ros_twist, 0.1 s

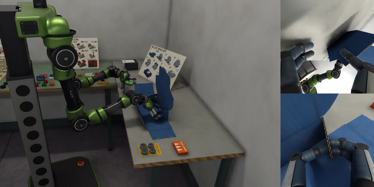R 634 -251 829, 57 -53 -62, -69 -72 -2, 0, tips 0 -3 125, 12 10 129, -12 12 130. L 587 141 848, 17 -80 -57, 66 -34 67, 65, tips 0 41 141, 12 -41 142, -12 -40 142. Base. Camera -28 -1274 1613, 39 80 -46, 91 -42 4

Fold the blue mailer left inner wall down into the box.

right_twist: {linear: {x: 0.000, y: 0.000, z: 0.000}, angular: {x: 0.00, y: 0.00, z: 0.00}}
right_gripper: {position: 0.000}
right_thumb: {thumb_x: 0.000, thumb_y: 0.000, thumb_z: 0.000}
right_index: {index_x: 0.000, index_y: 0.000, index_z: 0.000}
right_middle: {middle_x: 0.000, middle_y: 0.000, middle_z: 0.000}
left_twist: {linear: {x: 0.001, y: 0.003, z: 0.029}, angular: {x: 0.10, y: -0.09, z: -0.05}}
left_gripper: {position: 0.065}
left_thumb: {thumb_x: 0.000, thumb_y: 0.000, thumb_z: 0.000}
left_index: {index_x: 0.000, index_y: 0.000, index_z: 0.000}
left_middle: {middle_x: 0.000, middle_y: 0.000, middle_z: 0.000}
cmd_vel: {linear: {x: 0.000, y: 0.000}, angular: {z: 0.00}}
